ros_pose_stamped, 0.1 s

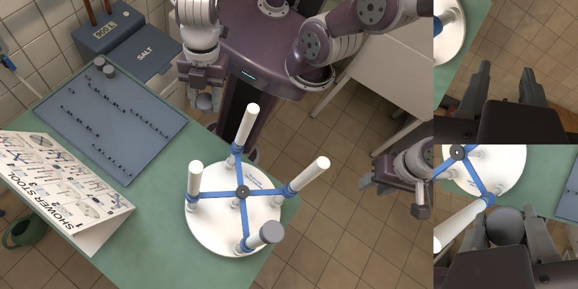R 306 51 405, 11 25 -96, 38 -91 -19, 42. L 191 476 334, 0 0 -100, -38 93 0, 36. Base. Camera 617 243 968, -39 -18 -90, -60 79 10
right_pose: {position: {x: 0.3065, y: 0.0508, z: 0.4053}, orientation: {x: -0.973, y: -0.186, z: -0.080, w: 0.111}}
right_gripper: {position: 0.0416}
left_pose: {position: {x: 0.1909, y: 0.4764, z: 0.3344}, orientation: {x: -0.194, y: 0.981, z: 0.001, w: 0.000}}
left_gripper: {position: 0.0364}
base: {forward: 0.0000, left: 0.0000, turn_left: 0.000}

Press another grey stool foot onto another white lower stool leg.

right_pose: {position: {x: 0.3023, y: 0.1042, z: 0.4315}, orientation: {x: -0.938, y: -0.303, z: -0.091, w: 0.144}}
right_gripper: {position: 0.0317}
left_pose: {position: {x: 0.1907, y: 0.4765, z: 0.3345}, orientation: {x: -0.194, y: 0.981, z: 0.001, w: 0.000}}
